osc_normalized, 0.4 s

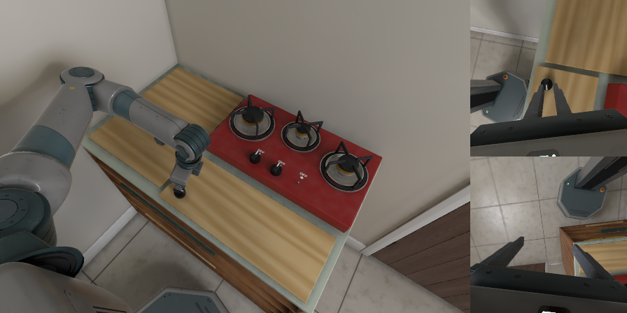R 360 -356 297, -1 0 -100, 0 100 0, 128. L 373 354 86, -17 25 -95, 82 57 1, 24. Base. Camera 256 -64 827, 36 43 -83, 77 -64 0

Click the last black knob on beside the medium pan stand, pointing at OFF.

[0.000, 0.000, 0.000, 0.000, 0.000, 0.000, -1.00, -0.028, 0.002, -0.039, 0.010, -0.006, -0.009, 0.63, 0.000, 0.000, 0.000]
